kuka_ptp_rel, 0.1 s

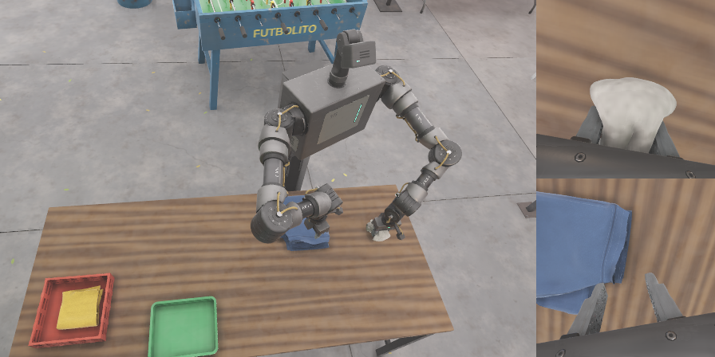R joints 92 42 -110 138 -71 -13 99, 354 -240 1010, 0 9 -100, 100 -10 -1, 48. L joints 78 7 -118 85 -60 -9 -35, 477 82 855, 0 0 -100, -40 -92 0, 41. Torso joints 868. Base. Camera 717 -806 2239, -44 36 -82, 55 83 8

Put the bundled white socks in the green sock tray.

L: PTP_REL {A1 0.62, A2 0.35, A3 0.34, A4 0.94, A5 -0.52, A6 0.14, A7 0.48}
L: GRIP(31.9)
